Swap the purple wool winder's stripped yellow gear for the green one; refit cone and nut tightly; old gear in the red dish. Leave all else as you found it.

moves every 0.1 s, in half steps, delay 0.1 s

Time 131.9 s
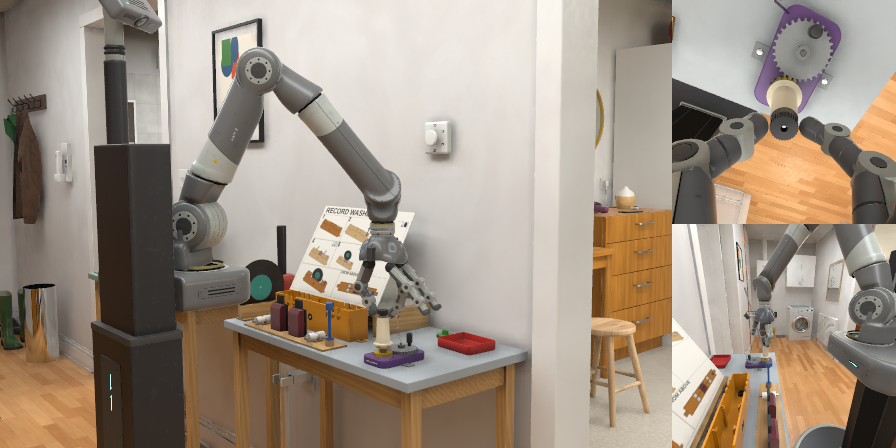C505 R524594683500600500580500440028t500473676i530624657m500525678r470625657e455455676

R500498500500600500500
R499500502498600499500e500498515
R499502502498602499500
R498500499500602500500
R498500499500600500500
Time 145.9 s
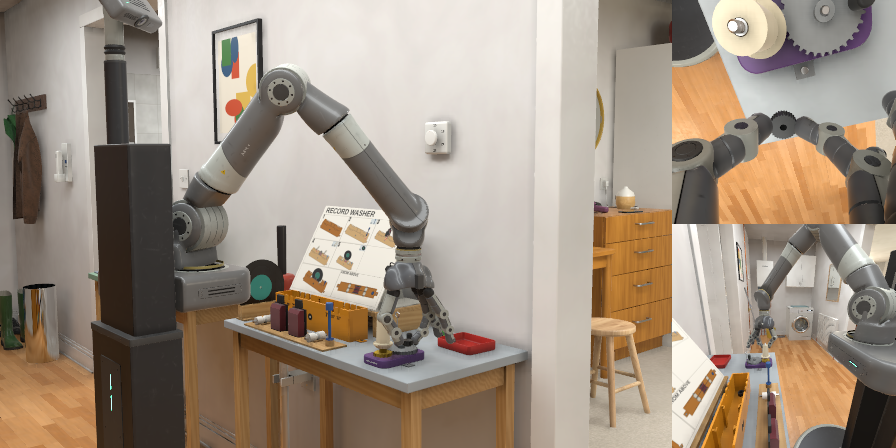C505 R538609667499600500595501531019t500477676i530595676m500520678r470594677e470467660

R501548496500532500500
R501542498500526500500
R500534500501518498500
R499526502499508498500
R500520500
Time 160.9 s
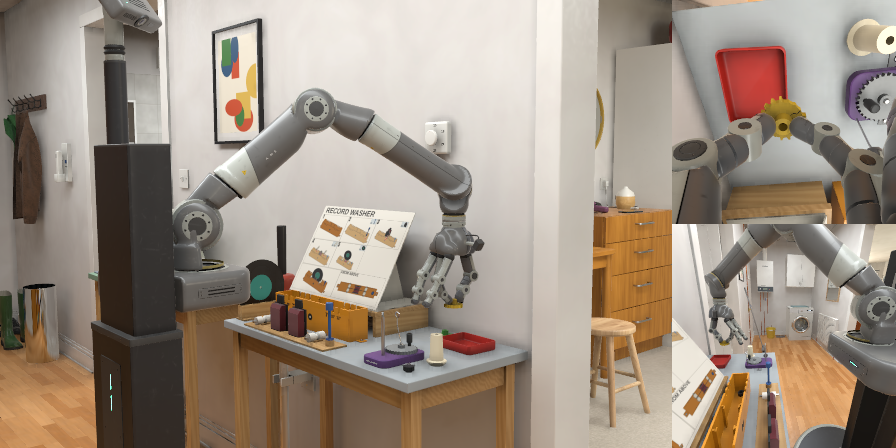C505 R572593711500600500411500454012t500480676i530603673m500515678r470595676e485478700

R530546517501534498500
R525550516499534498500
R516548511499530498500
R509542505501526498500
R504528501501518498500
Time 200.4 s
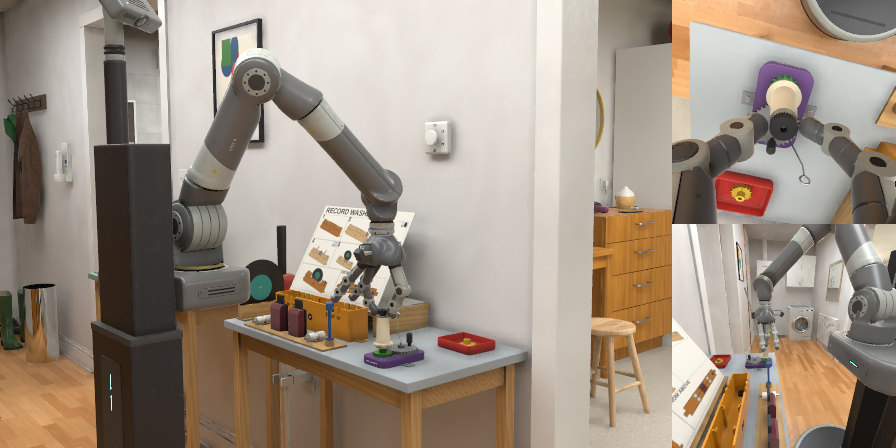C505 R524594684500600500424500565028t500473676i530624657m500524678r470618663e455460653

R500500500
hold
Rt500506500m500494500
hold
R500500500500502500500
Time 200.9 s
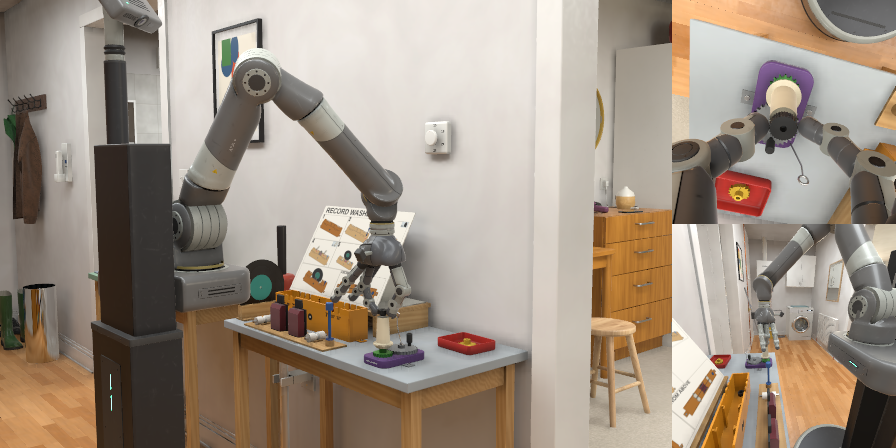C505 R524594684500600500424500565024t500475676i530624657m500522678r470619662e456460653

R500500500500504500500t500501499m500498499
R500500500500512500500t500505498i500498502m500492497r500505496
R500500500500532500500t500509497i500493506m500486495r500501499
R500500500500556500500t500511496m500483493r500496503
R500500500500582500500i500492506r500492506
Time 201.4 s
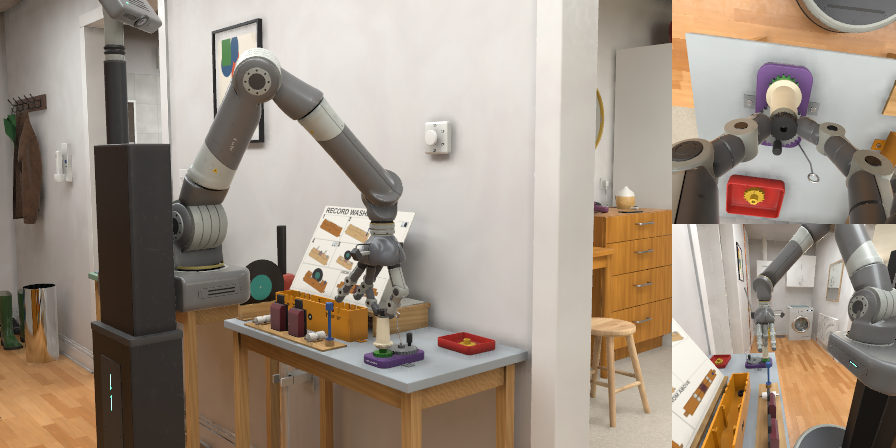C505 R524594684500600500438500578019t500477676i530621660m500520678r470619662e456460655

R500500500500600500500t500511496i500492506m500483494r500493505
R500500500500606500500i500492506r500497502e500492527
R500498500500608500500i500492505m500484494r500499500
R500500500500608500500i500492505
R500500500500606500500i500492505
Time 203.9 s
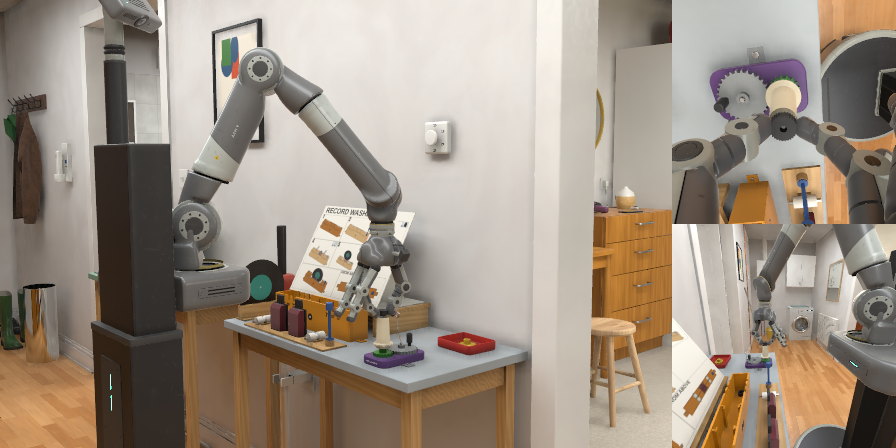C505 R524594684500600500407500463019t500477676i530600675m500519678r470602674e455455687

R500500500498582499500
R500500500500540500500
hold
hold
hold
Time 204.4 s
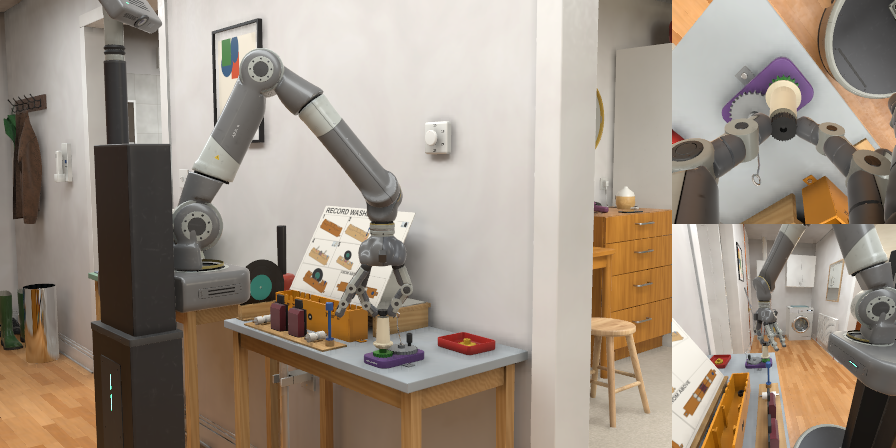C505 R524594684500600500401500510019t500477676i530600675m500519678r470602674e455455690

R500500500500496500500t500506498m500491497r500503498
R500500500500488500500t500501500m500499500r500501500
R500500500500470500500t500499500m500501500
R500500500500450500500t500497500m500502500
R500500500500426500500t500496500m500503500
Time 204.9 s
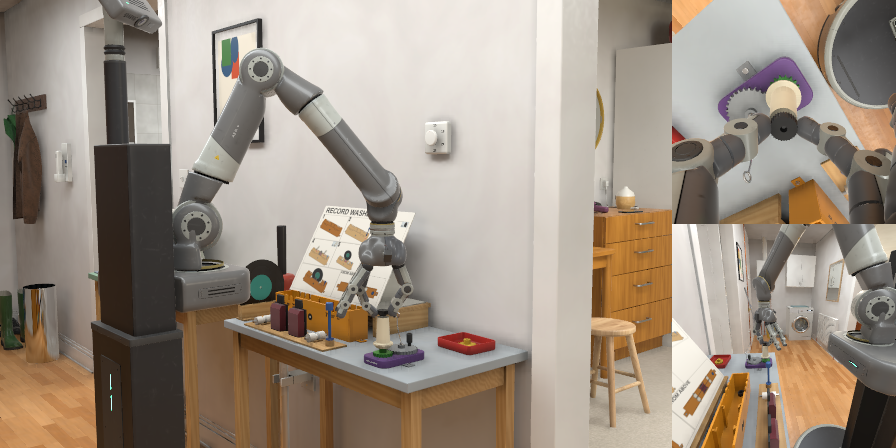C505 R524594684500600500400500493021t500476676i530600675m500521678r470602674e455455690

R501500498500406500500r500499501
R501500498500400500500t500498500i500505497m500503500r500504498e501498475
R500500500500400500500i500512493r500510493
R500500500500398500500i500517488r500516489
R500500500500398500500i500517488r500512492
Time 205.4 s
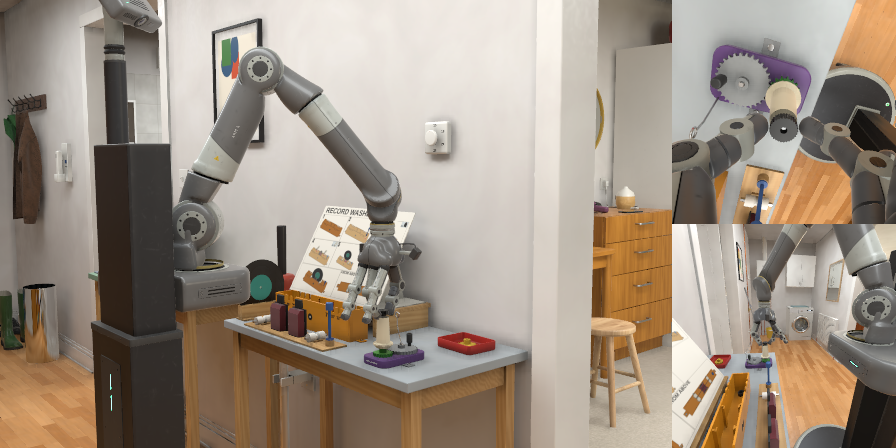C505 R524594683500600500445500417028t500473676i530608670m500525678r470608670e455454685

R500500500500400500500i500511492r500511491
R500500500499400502500i500508493r500508493
R500500500499398502500i500504496r500505496e501502475
R500500500500398500500i500504497
R500500500502400501500r500505496
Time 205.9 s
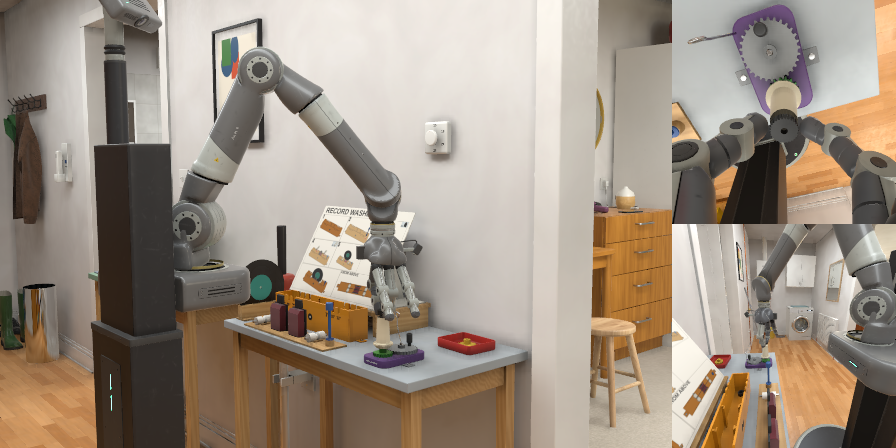C505 R525595683500600499540499408029t500473676i530623659m500525678r470620661e455455679

R499498502499398502500r500504497
R500500500500398500500
R500500500500400500500
R500500500500400500500e502504473
R500500500499396502500
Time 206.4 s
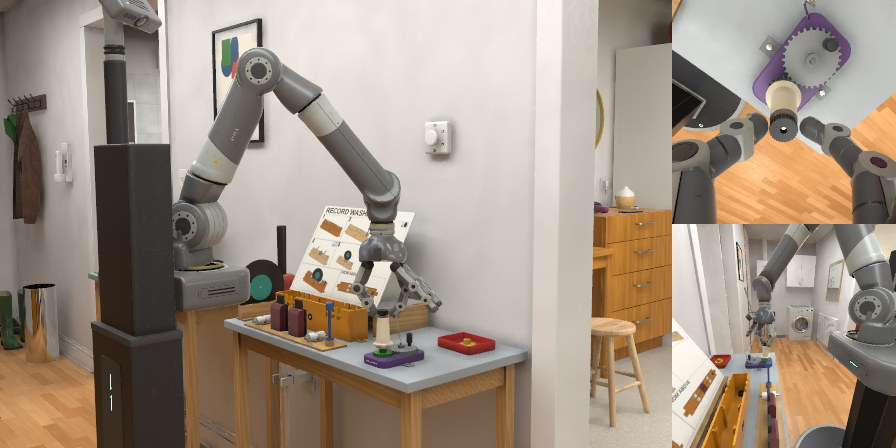C505 R524594684501600499599499483029t500473676i530625657m500525678r470624657e455455674

R501500498499394502500
R500500500500394500500
R499500502500394500500
R498500499499394502500
R500500500499394502500e503508468
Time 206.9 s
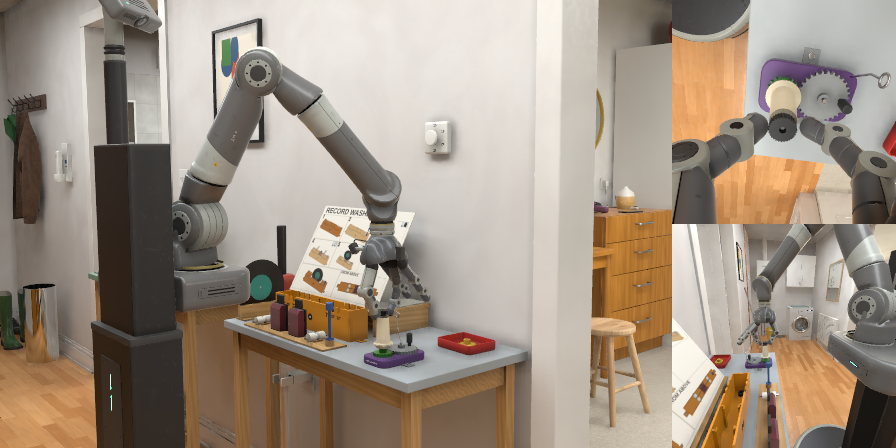C505 R524594684500600500564500577029t500473676i530625657m500525678r470625657e455456667

R500500500500394500500
R500500500500394500500
R500500500499394502500
R500500500499394502500
R500500500500394500500e501512463
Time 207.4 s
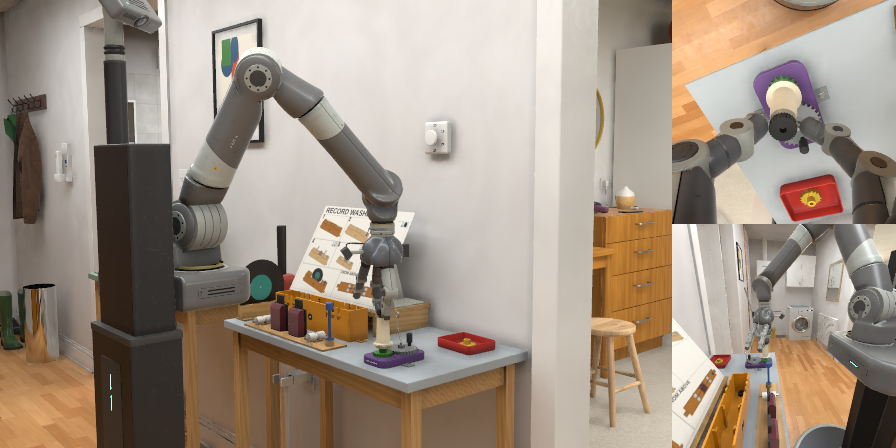C505 R524594684500600499466500594029t500473676i530625657m500525678r470625657e456458659

R498500499500412500500
R500500500500454500500
hold
hold
hold
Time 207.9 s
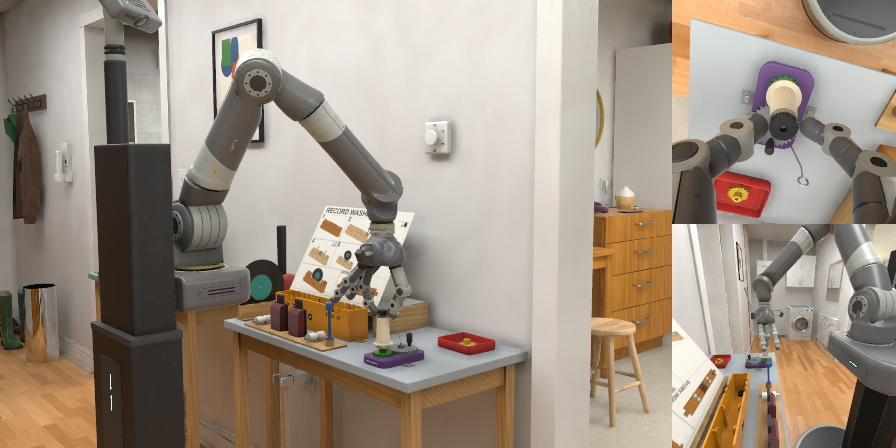C505 R524594684500600500424500565029t500473676i530625657m500525678r470625657e456461653

R501500498500502500500t500505500m500494500
R500500500500504500500
Rt500505500
R498500499500508500500t500501500m500499500
R501500498500528500500t500504498i500498501m500493497r500498502
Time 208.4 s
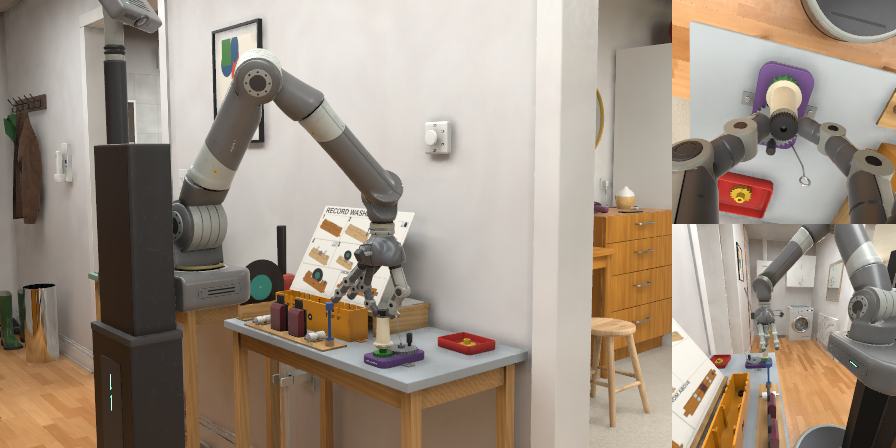C505 R524594684500600500426500567022t500476676i530625657m500521679r470625657e456460653

R500500500500550500500t500508497i500494505m500487495r500493506
R500500500500574500500t500511496i500493506m500483493
R500500500500592500500i500492506r500492506
R500498500500598500500i500492506m500484494r500492506
R500498500500598500500i500492506r500492506
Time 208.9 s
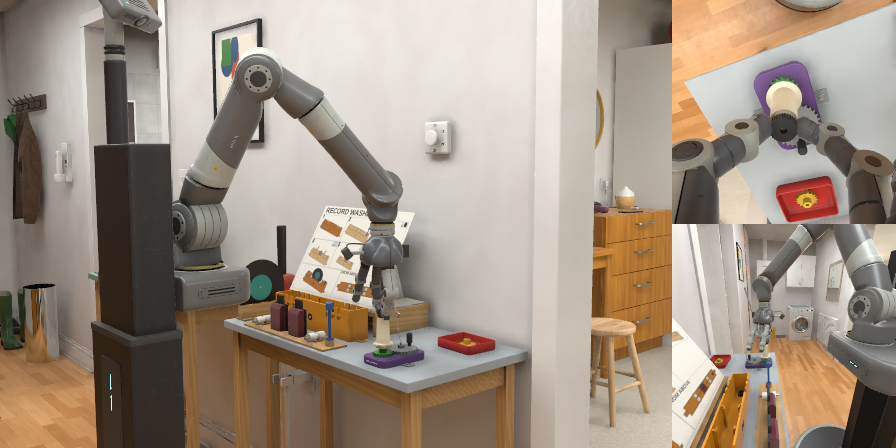C505 R524595684500600500482500598018t500478675i530616664m500519678r470616664e456459659

R502498501501598498500i500492505r500492505e498494522
R500498500501600498500i500492505r500492505
R500498500500600500500i500492505r500492505
R500498500500598500500i500492505r500492505
R500498500500598500500i500492505r500492505
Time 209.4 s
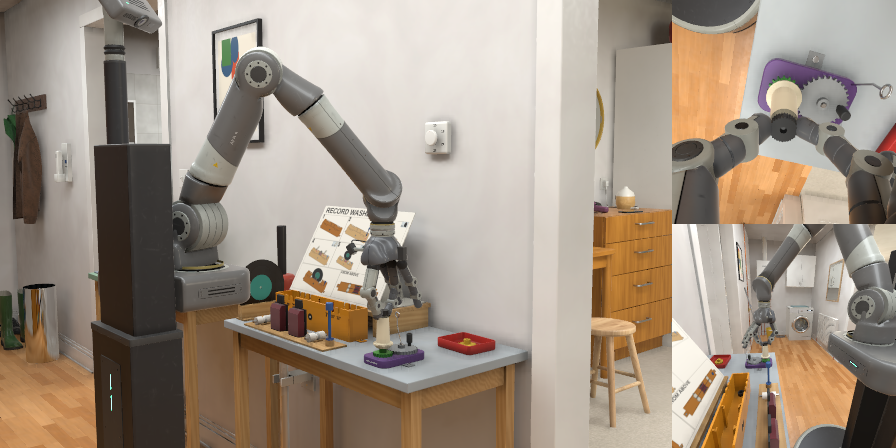C505 R524595684500600500571500570018t500478676i530605671m500519678r470605672e456457666

R500498500500598500500
R500498500500600500500
R500498500500600500500e497496516
R500498500500598500500r500501499
R501498498500598500500
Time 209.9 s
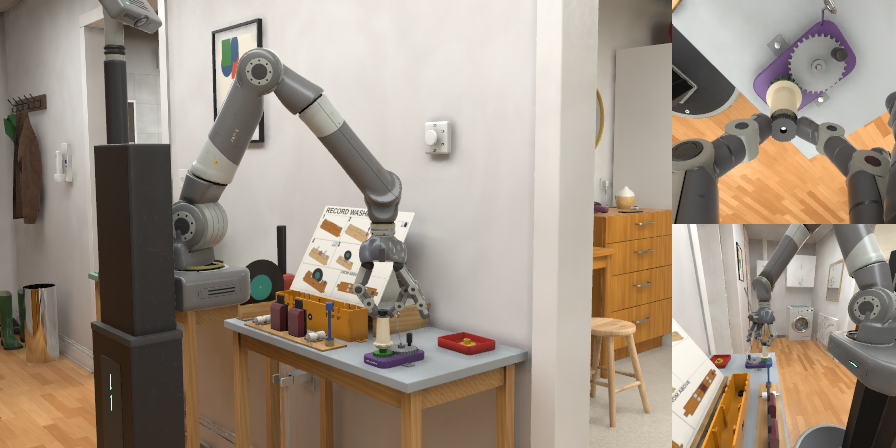C505 R524595683500600500598500481018t500478676i530598676m500519678r470598676e456456673

R500498500501598498500
R500498500501598498500i500501499r500498500
R500498500500598500500
R500498500500600500500i500500499r500496501
R500498500500600500500i500498501e498498514
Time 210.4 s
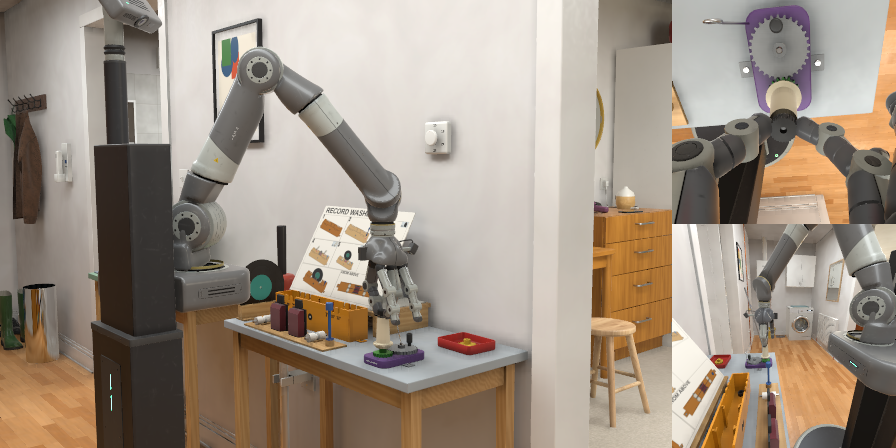C505 R524595683500600500541500409018t500478676i530598675m500519678r470596675e455455678

R500498500500598500500
R500498500500598500500i500497501
R500498500498600499500
R500498500500600500500
R500498500500598500500
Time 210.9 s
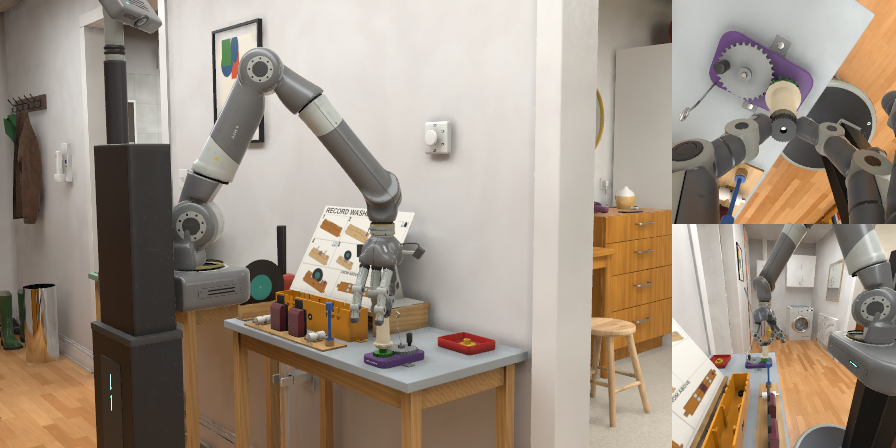C505 R524595683500600500447500415018t500478675i530594676m500519678r470594676e455455684

R500498500500598500500e498500514
R500498500500600500500
R500498500500600500500
R499498502500592500500
R500498500498556499500
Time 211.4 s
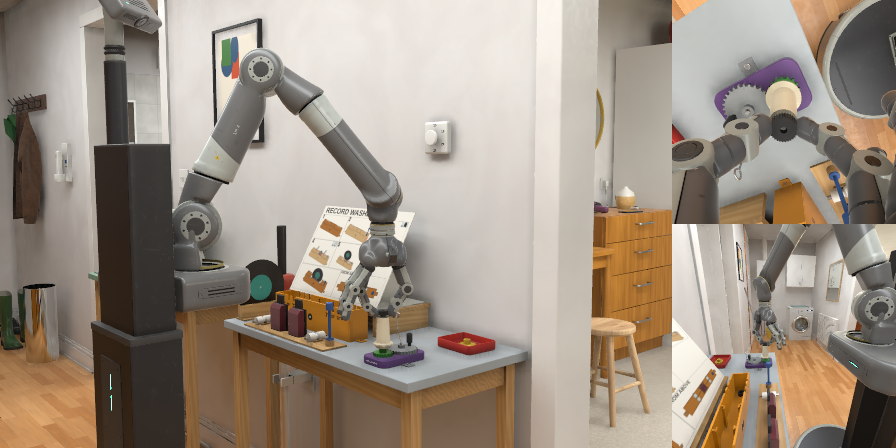C505 R524595683500600500400500494018t500478675i530594676m500519678r470594676e455455689

R500498500
R500498500500502500500
hold
hold
hold
hold
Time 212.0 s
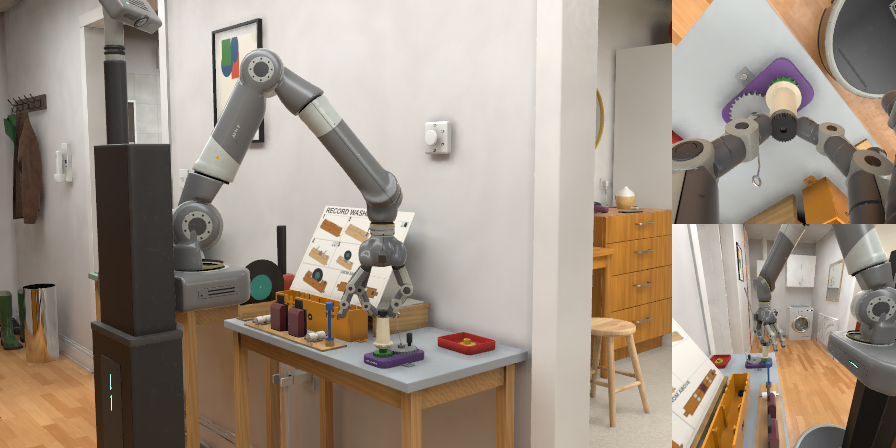C505 R524595683500600500401500511018t500478676i530594676m500519678r470594676e455455691

R500496500
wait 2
R500496500500496500500t500508497m500488496
R500496500500488500500t500503499m500496499
R500496500500470500500t500499500m500501500
R500498500500450500500t500498500m500502500
R500498500500426500500t500497500m500503500e500498479
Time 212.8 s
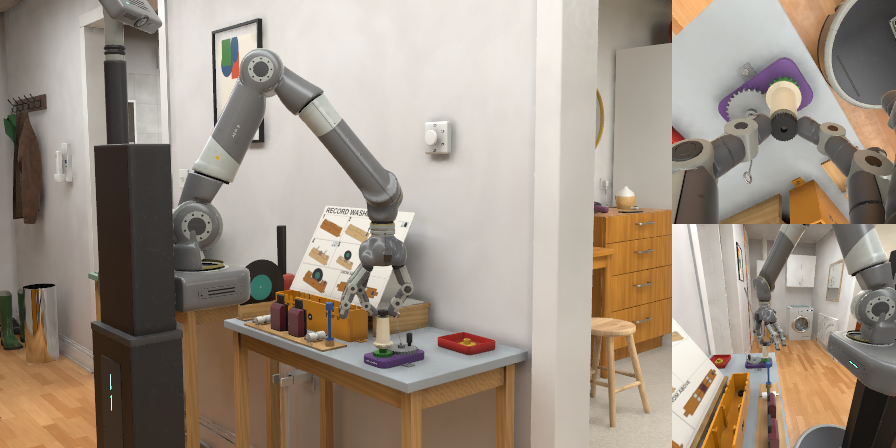C505 R524594683500600500400500493021t500477676i530594676m500521679r470594676e455455690

R500500500500406500500t500497500
R500500500500400500500i500502499r500502499
R499500502500400500500i500514493m500501500r500513494
R500500500500398500500i500520489r500517491
R498500499500398500500i500520488m500501500r500520488
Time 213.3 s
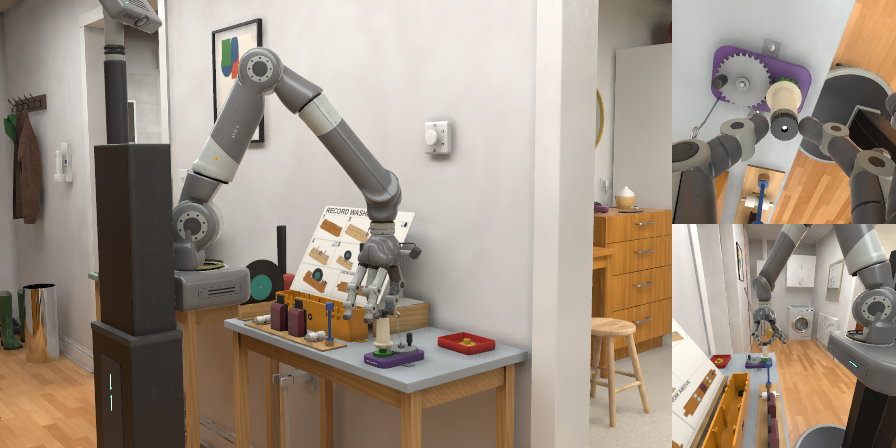C505 R525594684500600499444500417027t500474676i530602673m500524679r470601673e455454685

R500500500499398502500i500516489r500517488
R500500500499398502500i500511491r500512491e503502474
R500500500502400501500i500507494r500508494
R501500498502400501500r500505496
R499500502500400500500i500505496
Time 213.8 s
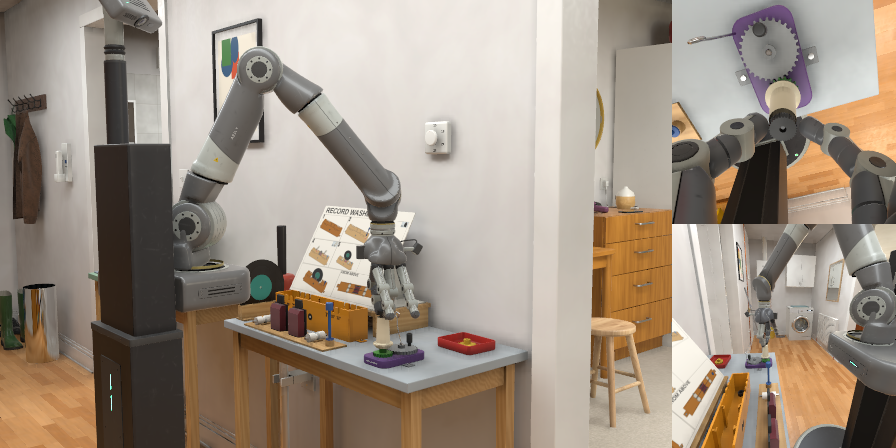C505 R525594683500600500539500408028t500473676i530620661m500525679r470623658e455455679

R499500502500400500500
R500500500500398500500
R500500500499398502500i500501499r500502498
R500500500499400502500e502504473
R500498500500400500500r500503497
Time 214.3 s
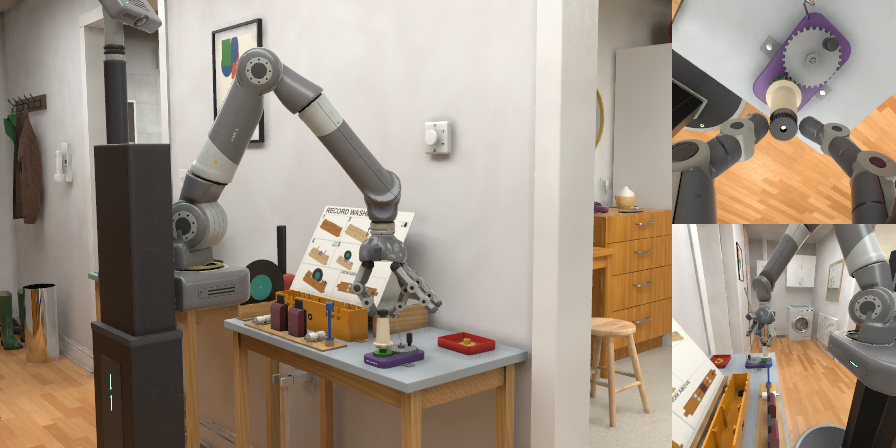C505 R524594684500600499599500483028t500473676i530625657m500525679r470622659e455455674

R500498500500398500500
R499500502500396500500
R500502500499394502500
R499500498499394502500
R500500500500394500500e501506467
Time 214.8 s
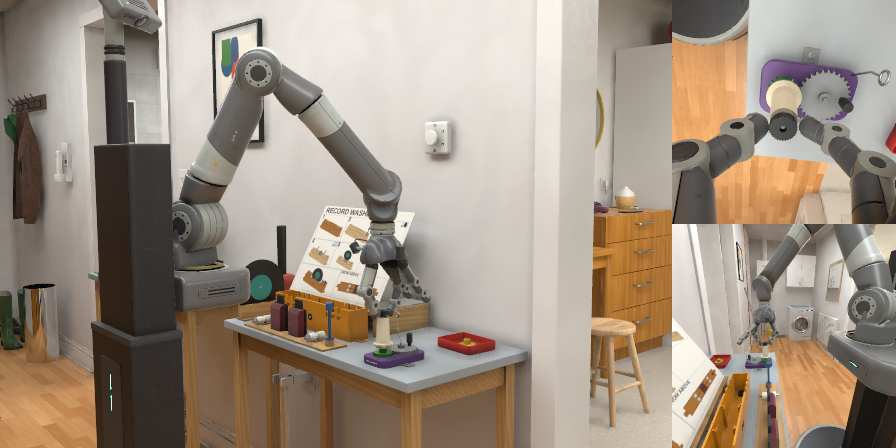C505 R524594684500600499566501575028t500473676i530625657m500525679r470622659e455456668

R500500500500394500500
R500500500500394500500
R500500500500394500500
R498500499499394502500
R500500500499394502500
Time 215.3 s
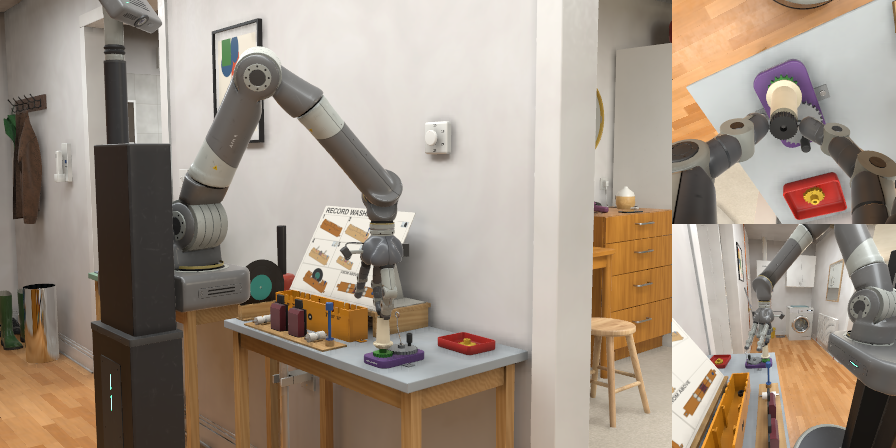C505 R524594684500600500469500595028t500473676i530625657m500525679r470622659e455458659

R500500500500408500500e502514465
R500500500500450500500
R500500500500486500500
hold
hold
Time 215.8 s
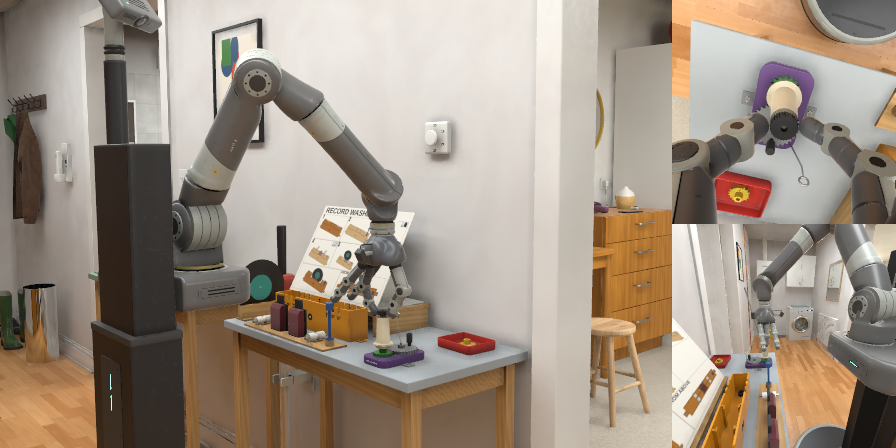C505 R524594684500600500424500565028t500473676i530625657m500525679r470622659e456461653

hold
hold
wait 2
R498502499500502500500t500505500m500494499r500502498
hold
R500500500500504500500t500505500m500494500
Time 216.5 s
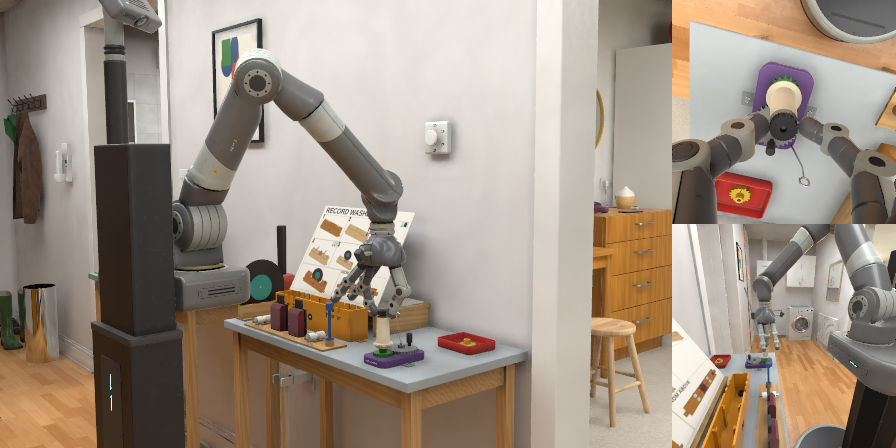C505 R524594684500600500425500566024t500475676i530625657m500522678r470622660e456460653

R500498500500508500500t500501500m500499500
R500500500500526500500t500504499i500498501m500494498r500502498
R500500500500550500500t500508497i500494505m500487495r500499501
R500500500500578500500t500511496i500493506m500483493r500495504
R500500500500598500500i500492506m500484494r500492506
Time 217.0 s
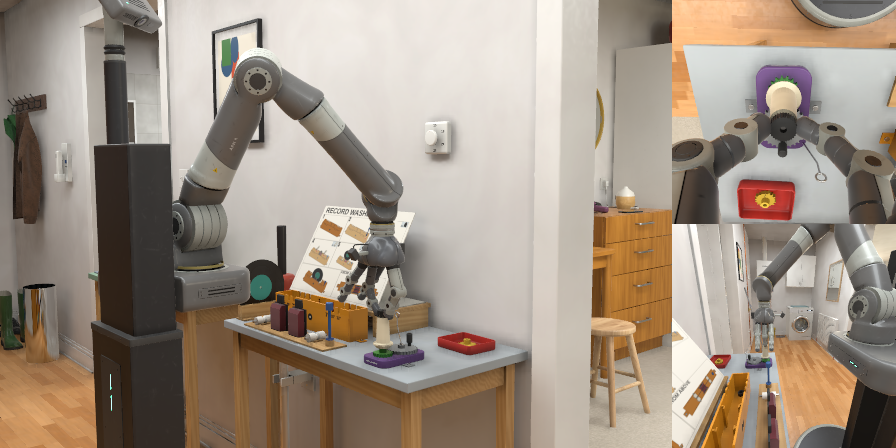C505 R524594684500600500448500585019t500477676i530621660m500520678r470620661e456460655

R502498501501606498500t500511496i500492506m500484494r500492506
R502498501501608498500i500492506r500492506
R500500500500606500500i500492505r500492505
R501500498500606500500i500492505r500494504e500494523
R501498498500606500500i500492505r500498501
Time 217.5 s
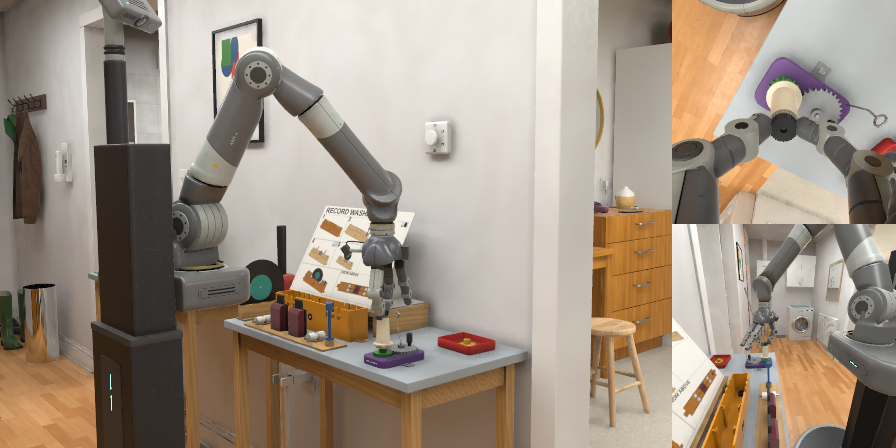C505 R524595684500600500546500589018t500478676i530609669m500519678r470607670e456457665

R500498500500606500500i500492505r500496502
R500500500500606500500i500492505r500497502
R501500498500606500500i500494503r500496502
R501498498500604500500i500497501r500496502
R501498498500602500500r500498501e497498516
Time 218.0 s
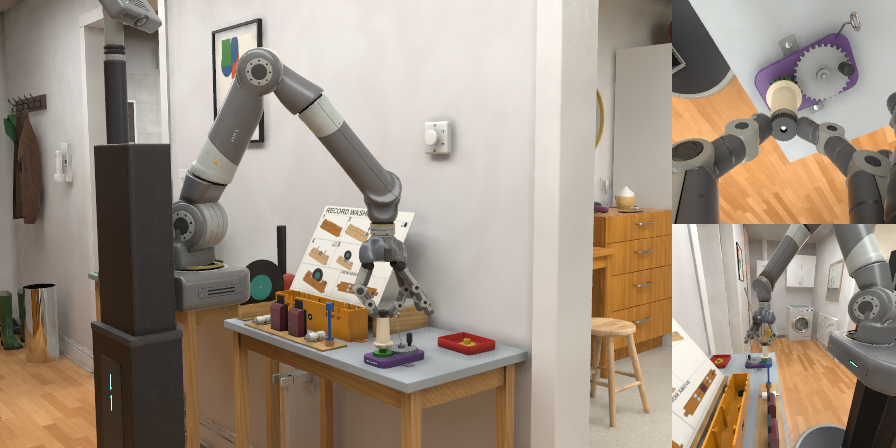C505 R524595683500600500600500505018t500478676i530598675m500520678r470603673e456456672

R501500498500602500500i500498501r500497501
R500500500500602500500
R500500500500602500500
R498500499500600500500i500498500r500497501
R498498499500600500500r500496502
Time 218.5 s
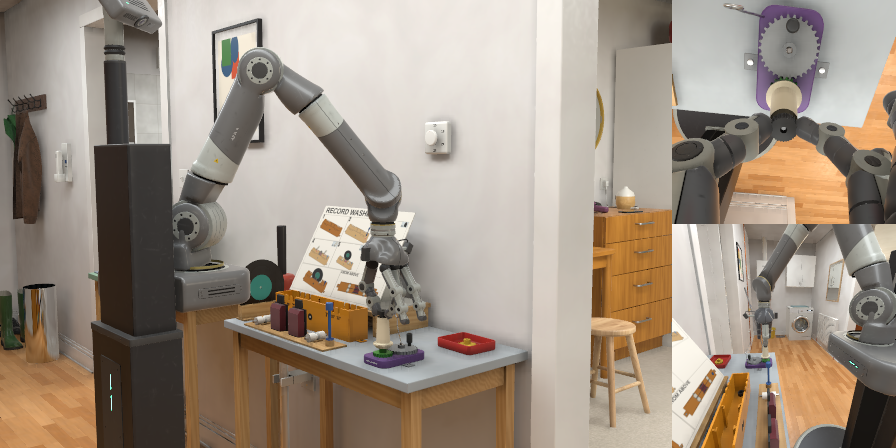C505 R524595683500600500558500419018t500478676i530596676m500519678r470599675e456455677

R498500499500602500500
R498500499498602499500e500498515
R498500499498602499500
R498500499500600500500
R498500499500600500500
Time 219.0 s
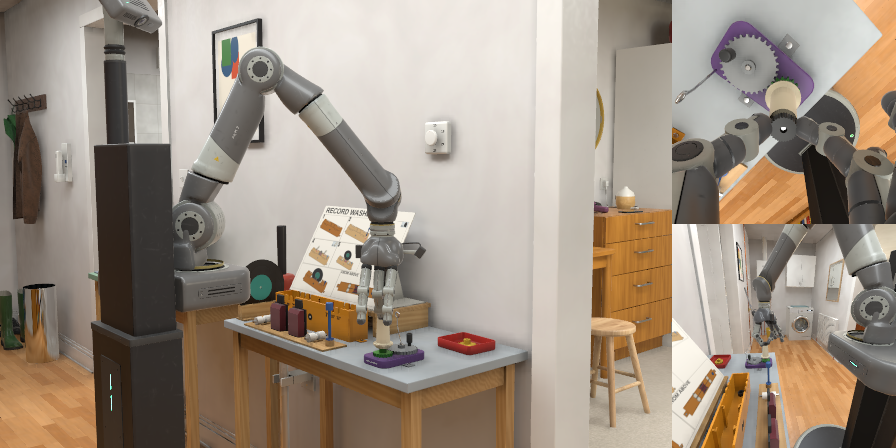C505 R524595683500600500464500407018t500478676i530594676m500519678r470595677e455455682

R500500500500602500500
R500500500500602500500
R500500500500602500500
R499500502500602500500e498500514
R499500502500588500500
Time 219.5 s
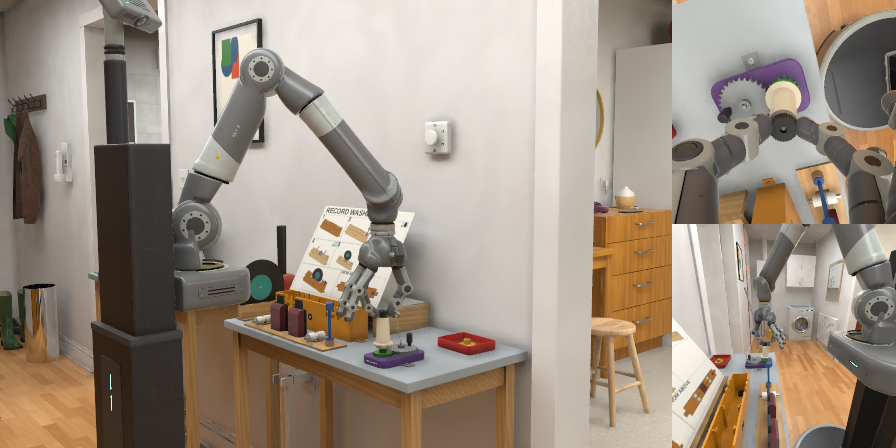C505 R524595683500600500402500479018t500478676i530594676m500519678r470595677e456455688

R500500500500548500500
hold
hold
R500500500500496500500t500509497m500485495
R500500500500490500500t500504499m500493498
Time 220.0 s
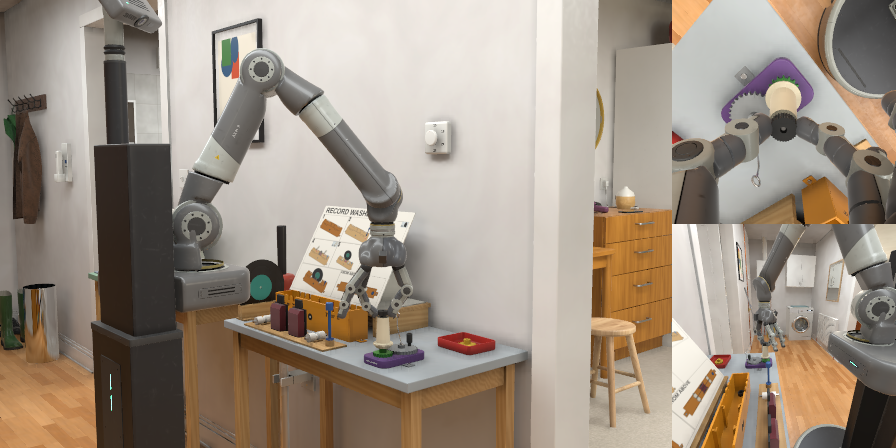C505 R524595683500600500400500510018t500478676i530594676m500519678r470595677e456455690

R500500500500470500500t500499500m500501500
R500500500500448500500t500498500m500502500
R500500500500424500500t500497500m500503500
R500500500501404498500t500497500m500503500
R500498500501396498500i500502499r500502499
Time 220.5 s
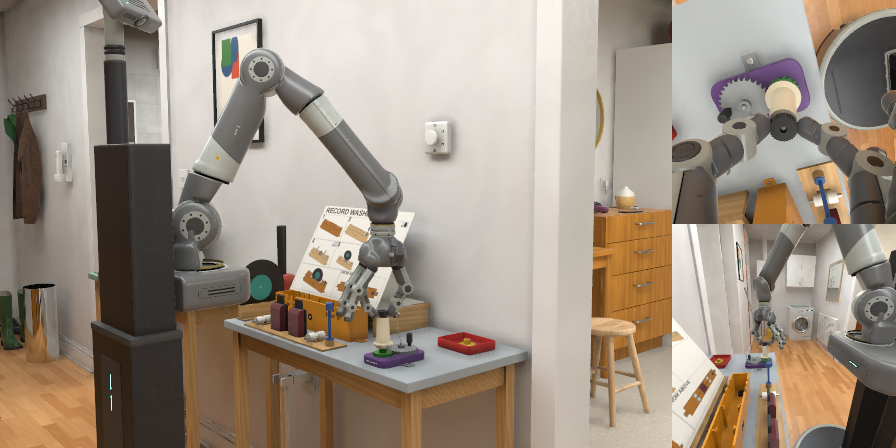C505 R524595683500600500408500461024t500475676i530594676m500522678r470595677e456455688

R500498500500394500500i500507497r500507497
R500500500500394500500i500518490m500501500r500517491e501500475
R500502500500396500500i500520489m500501500r500517490
R499500498500396500500i500519487r500514490
R500500500500394500500i500512491r500511492
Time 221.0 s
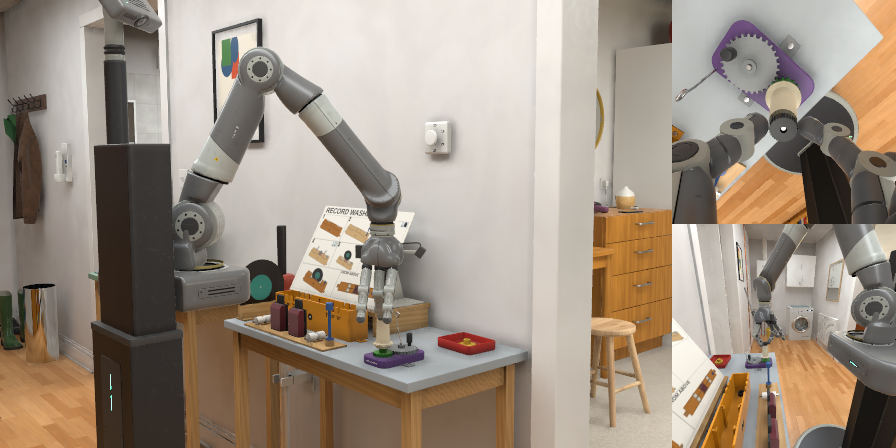C505 R524595683500600500486500401028t500473676i530613666m500524678r470611668e455455682

R500500500500394500500i500509493r500512491
R500500500500394500500r500509493e501502475
R500500500500396500500
R500500500500396500500i500501499r500502498
R499500502500396500500
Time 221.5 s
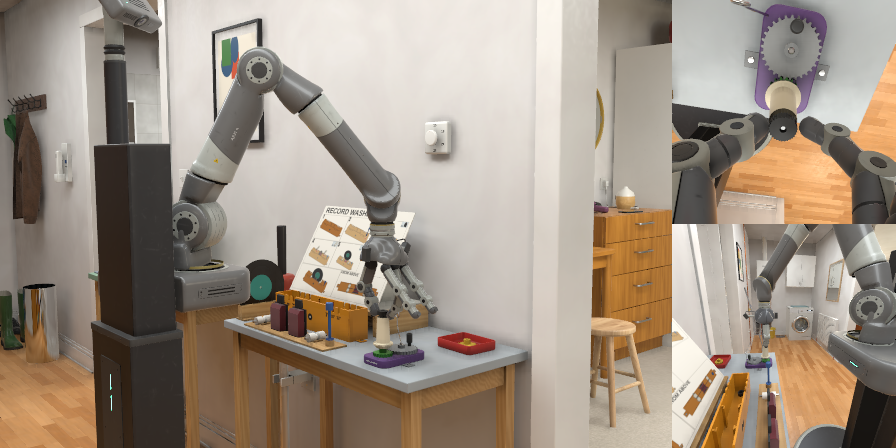C505 R524595683500600500578500437028t500473676i530624657m500525678r470624658e455455677

R500500500499396502500r500501499
R500500500499396502500r500503497e502504473
R500500500500394500500i500502498
R500500500500394500500r500503497
R500500500500396500500r500503497
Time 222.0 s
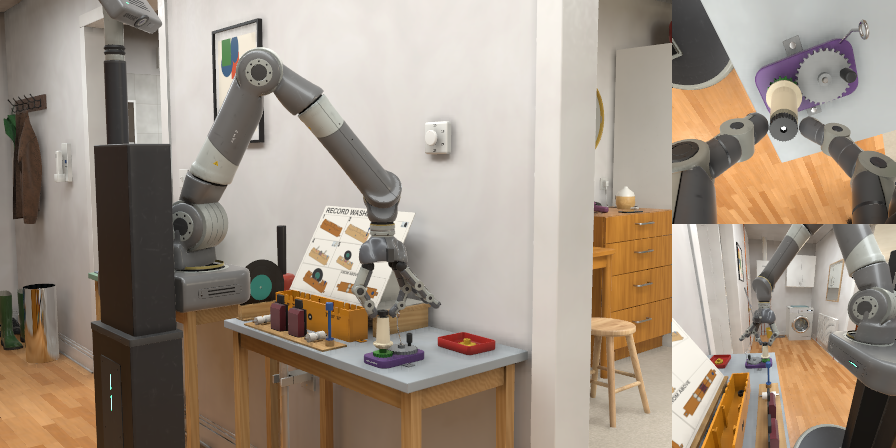C505 R524595683500600500594500535028t500473676i530623659m500525678r470623659e455456670

R500500500500396500500
R498500499500396500500e501506469
R498500499500396500500
R500500500500394500500i500503497
R500500500500394500500
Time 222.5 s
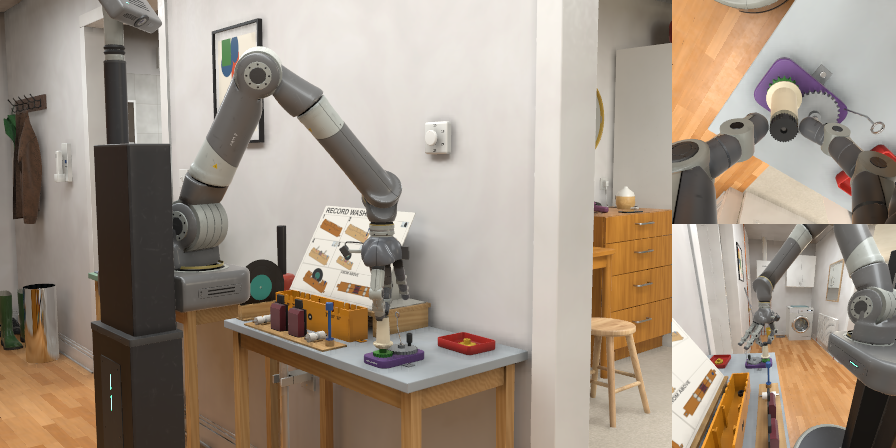C505 R524595684500600500519500598028t500473676i530623659m500525678r470622659e456457663

R500500500500402500500
R500500500500442500500
R500500500500482500500
hold
hold
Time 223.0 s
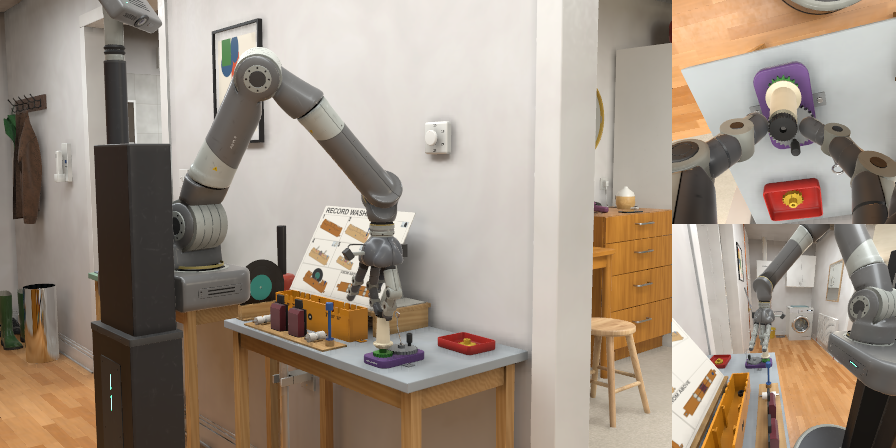C505 R524595684500600500462500592028t500473676i530622659m500525678r470622659e456459658

R501500498500504500500t500504500i500502498m500495500r500502498
Rt500505500
R500500500498504499500t500505500m500495500
R500500500498506499500t500505500m500499500r500503497
R502498501500516500500t500506498i500502498m500489496r500502498
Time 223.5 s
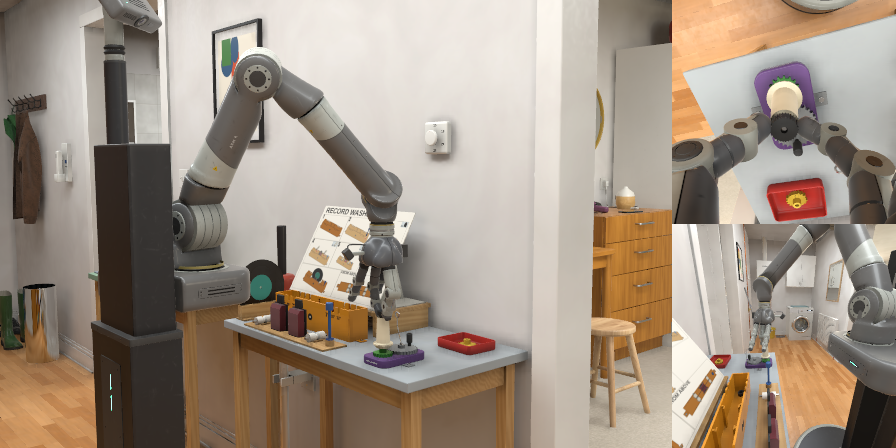C505 R524595683500600500465500594022t500477676i530621660m500522679r470621660e456459658

R502500501500534500500t500512495i500498501m500479492r500499501e501500502
R499500502500562500500t500517492i500495504m500471487r500495504
R500498500500586500500i500493505r500493506
R500498500500596500500t500518493i500495504m500472488r500492506
R500498500500598500500i500496502r500493505
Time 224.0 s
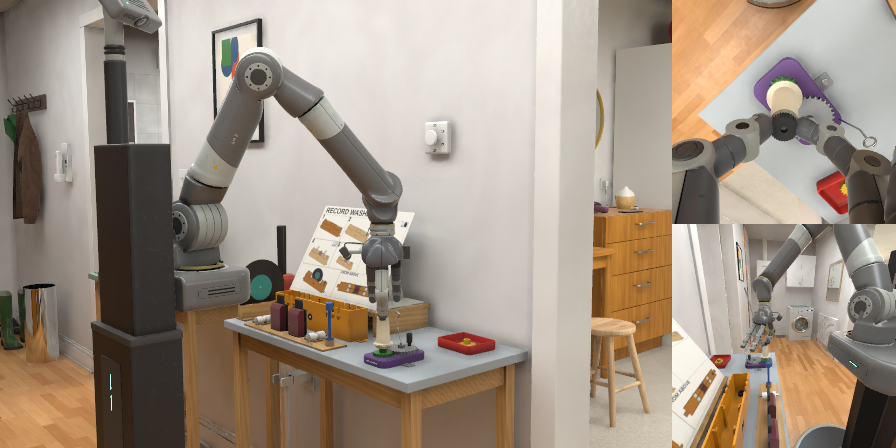C505 R524595684500600500520500598017t500478675i530611668m500519678r470616665e456458662

R500498500500598500500i500499501m500473488r500495503
R500498500500598500500
R500498500500598500500i500495503r500501499
R500498500500598500500i500497502e499496516
R500498500500596500500
